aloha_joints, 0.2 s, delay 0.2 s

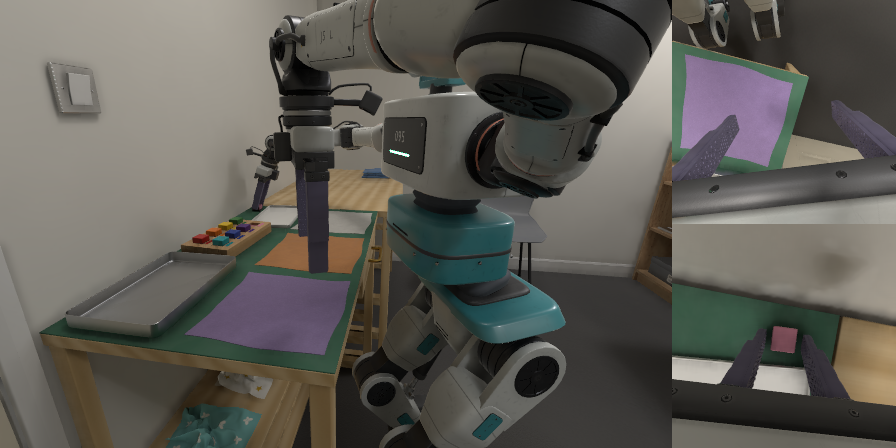R joints 74 83 -78 61 -89 65 -2, 457 -707 28, 32 -11 -94, -34 -94 0, 48. L joints 116 48 -93 121 114 -95 74, 350 175 183, 0 0 -100, 0 100 0, 128. Torso joints 264. Base. Camera 403 622 357, -19 -93 -31, -98 20 -1
[2.029, 0.831, -1.617, 2.115, 1.987, -1.661, 1.295, 1.00, 1.286, 1.452, -1.366, 1.073, -1.548, 1.141, -0.037, 0.38, 0.264, 0.000, 0.000, 0.000]

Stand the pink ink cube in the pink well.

[2.029, 0.831, -1.617, 2.115, 1.987, -1.661, 1.295, 1.00, 1.287, 1.452, -1.366, 1.074, -1.549, 1.141, -0.036, 0.30, 0.264, 0.000, 0.000, 0.000]
